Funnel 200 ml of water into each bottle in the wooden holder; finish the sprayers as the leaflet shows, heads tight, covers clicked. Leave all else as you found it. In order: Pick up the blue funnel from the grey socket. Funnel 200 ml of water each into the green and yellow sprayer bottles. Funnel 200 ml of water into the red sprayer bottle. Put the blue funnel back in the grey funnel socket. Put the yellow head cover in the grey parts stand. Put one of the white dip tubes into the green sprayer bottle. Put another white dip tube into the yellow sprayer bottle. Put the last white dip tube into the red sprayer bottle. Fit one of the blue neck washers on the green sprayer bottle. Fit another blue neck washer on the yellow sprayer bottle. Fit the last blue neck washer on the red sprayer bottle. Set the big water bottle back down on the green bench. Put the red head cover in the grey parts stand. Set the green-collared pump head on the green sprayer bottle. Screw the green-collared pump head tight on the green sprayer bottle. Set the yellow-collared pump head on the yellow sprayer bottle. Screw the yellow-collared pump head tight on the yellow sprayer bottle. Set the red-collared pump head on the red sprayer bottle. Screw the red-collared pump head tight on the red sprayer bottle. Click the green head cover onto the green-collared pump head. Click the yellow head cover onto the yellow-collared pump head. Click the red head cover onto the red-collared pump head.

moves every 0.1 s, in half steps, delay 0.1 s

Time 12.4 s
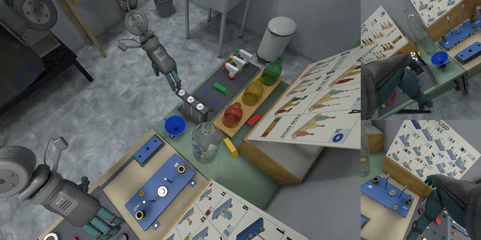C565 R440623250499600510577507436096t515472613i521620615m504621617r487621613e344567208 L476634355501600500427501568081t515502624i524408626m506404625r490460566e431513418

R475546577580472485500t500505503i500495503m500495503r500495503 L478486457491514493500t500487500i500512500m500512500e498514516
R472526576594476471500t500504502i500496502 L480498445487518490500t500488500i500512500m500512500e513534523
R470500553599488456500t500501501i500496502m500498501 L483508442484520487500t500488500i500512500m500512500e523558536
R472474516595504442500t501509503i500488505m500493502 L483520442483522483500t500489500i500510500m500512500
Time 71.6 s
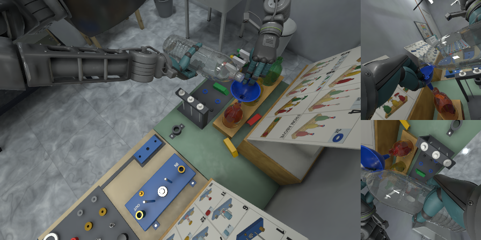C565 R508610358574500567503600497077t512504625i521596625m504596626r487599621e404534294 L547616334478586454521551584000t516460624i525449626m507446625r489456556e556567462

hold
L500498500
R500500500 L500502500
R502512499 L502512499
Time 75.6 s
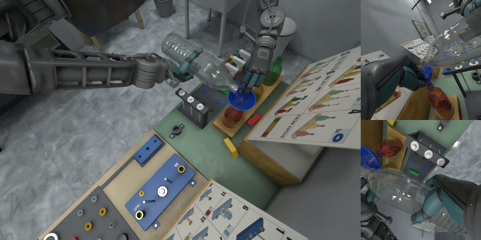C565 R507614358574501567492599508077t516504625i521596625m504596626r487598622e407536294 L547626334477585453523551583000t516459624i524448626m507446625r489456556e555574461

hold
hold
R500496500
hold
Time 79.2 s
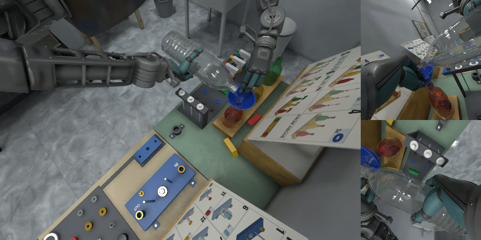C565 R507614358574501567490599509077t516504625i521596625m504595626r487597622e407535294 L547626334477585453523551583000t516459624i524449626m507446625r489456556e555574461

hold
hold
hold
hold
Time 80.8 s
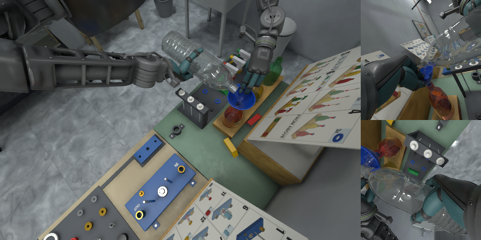C565 R507613358574501567490599509077t516504625i521596625m504595626r487597622e407535294 L547626334477585453523551583000t516459624i524449626m507445625r489456556e555574461

hold
hold
hold
R499498498 Lt501482493i497510496m499508497
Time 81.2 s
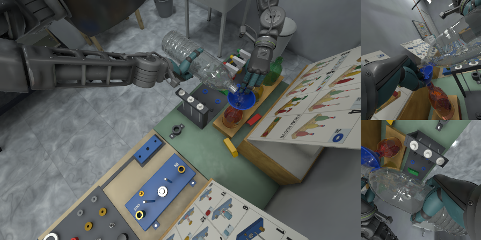C565 R507613358574501567490599509077t516504625i521596625m504595626r487597622e407535294 L547626334477585453523551583000t516459624i524449626m507445625r489456556e555574461

hold
R500498500
hold
hold
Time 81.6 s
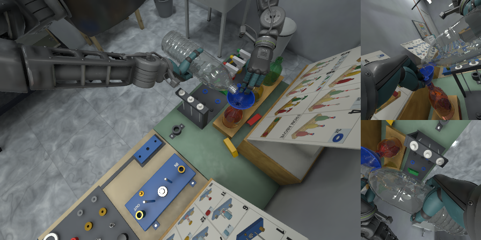C565 R507613358574501567490599509077t516504625i521596625m504595626r487597622e407535294 L547626334477585453523551583000t514460625i522451625m506446625r489456556e555574461

hold
hold
Ri500485501r501497500
hold
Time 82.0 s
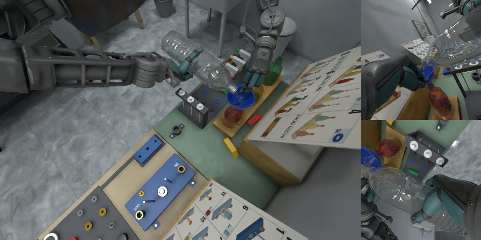C565 R507613358574501567490599509077t516504625i521596625m504595626r487597622e407535294 L547626334477585453523551583000t514460625i522451625m506446625r489456556e555574461

hold
hold
hold
Lt504481493i499507497m500508496
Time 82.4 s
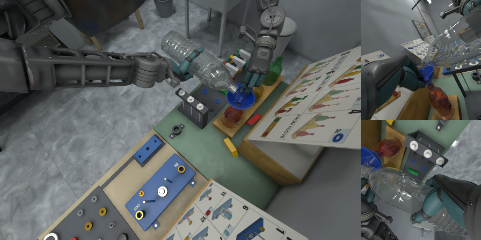C565 R507613358574501567490599509076t516504625i521595625m504595626r488596622e407535294 L547626334477585453523551583000t514460625i522451625m506446625r489456556e555574461

hold
hold
hold
hold
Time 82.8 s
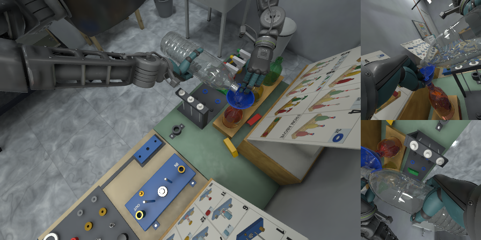C565 R507613358574501567490599509076t517504625i521595625m504595626r488596622e407535294 L547626334477585453523551583000t514461625i523451625m507446625r489456556e555574461

R500506500496500495500
R500516500492500490500
R502524499488500487500
R502526499488500487500
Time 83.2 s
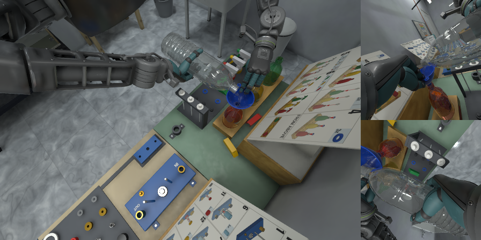C565 R507616358574500567494600505076t516504625i521595625m504595626r488596622e407538293 L547626334477585453523551583000t514461625i523451625m507446625r489456556e555574461

R501524497488500487500
R501520497489500489500 Lt505481492
R502514499493500492500
R502508499496500495500
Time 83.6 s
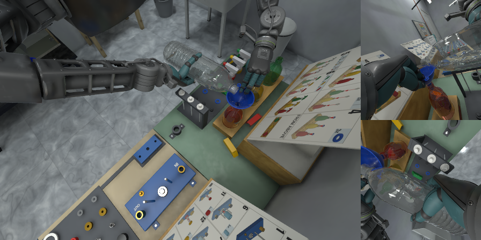C565 R508620358574499567503600498076t515504625i521595625m504595626r488597622e408543291 L547626334477585453523551583000t515461625i523451625m507446625r489456556e555574461

R500504500
hold
R500500500
hold
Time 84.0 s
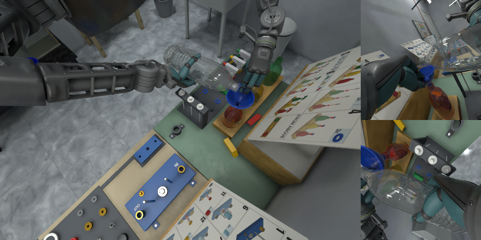C565 R508621358574499567505600496076t513504625i521595625m504595626r488597621e407544291 L547626334477585453523551583000t515461624i523451625m507446625r489456556e555574461

hold
hold
hold
hold
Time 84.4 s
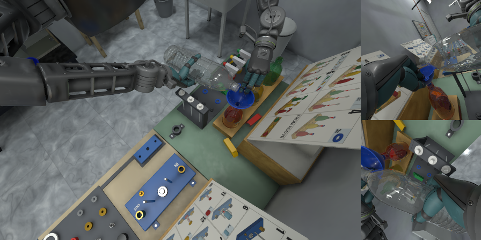C565 R508621358574499567505600496076t513504625i521595625m504595626r488597621e408544291 L547626334477585453523551583000t515461624i523451625m507446625r489456556e555574461

hold
hold
hold
hold
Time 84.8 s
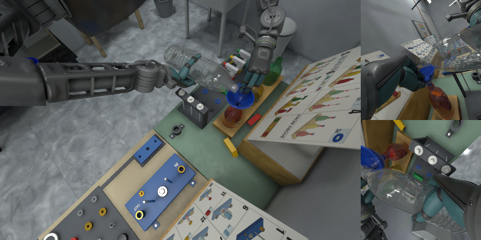C565 R508621358574499567505600496076t514503625i521595625m504595626r488597621e408544291 L547626334477585453523551583000t515461624i523451625m507446625r489456556e555574461

Lt505480493i498506498m498508496
hold
hold
hold
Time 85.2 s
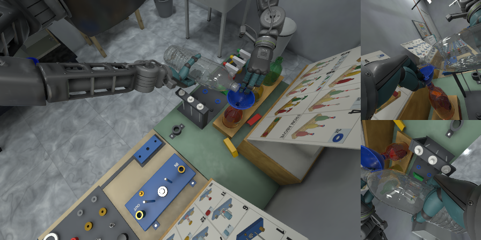C565 R508621358574499567505600496076t513504625i521595625m504595626r488597621e408544291 L547626334477585453523551583000t515460625i523450626m506446625r489456556e555574461

Li498509496
hold
hold
hold
